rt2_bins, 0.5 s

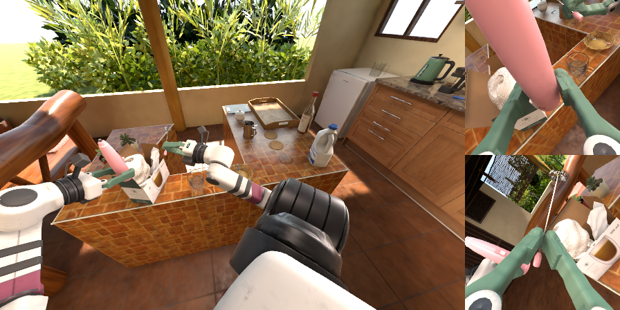R 523 -307 313, 97 24 -4, 5 -37 -93, 1. L 569 -163 290, 15 -89 -42, -98 -17 0, 32. Camera 96 -71 660, 40 -63 -67, -84 -54 0

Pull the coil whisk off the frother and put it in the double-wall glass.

0 118 109 100 181 177 119 254 128 128 128 128 128 128 255
